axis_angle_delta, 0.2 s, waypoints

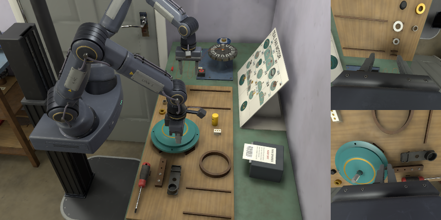R 482 -201 110, 0 0 -100, 0 -100 0, 8. L 484 193 146, 0 0 -100, -100 0 0, 60. Base. Camera 605 -986 958, -15 74 -66, 99 15 -6

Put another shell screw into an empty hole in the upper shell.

right position: 3.3 4.7 0.5; rotation: 0.17 -0.30 0.94 0.8; gripper: 0.0
left position: 0.0 0.1 0.0; rotation: -1.00 -0.05 0.02 0.1
base: 0.0 0.1 0.0
